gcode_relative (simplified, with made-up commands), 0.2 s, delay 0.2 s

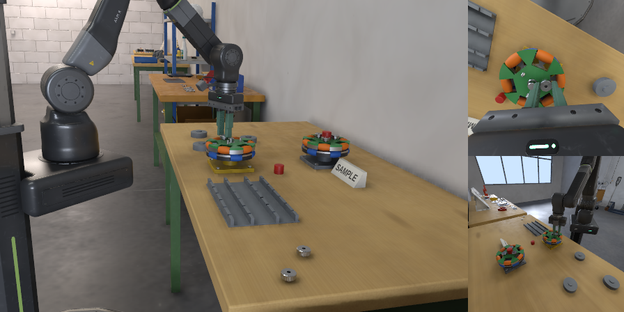R 427 -239 103, 0 0 -100, 18 98 0, 23. Base. Camera -584 -1010 388, 78 57 -27, 59 -80 3

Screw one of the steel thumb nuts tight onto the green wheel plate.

G91 G1 X0.0 Y0.0 Z0.0 A0.0 B0.0 C0.0 S38.4
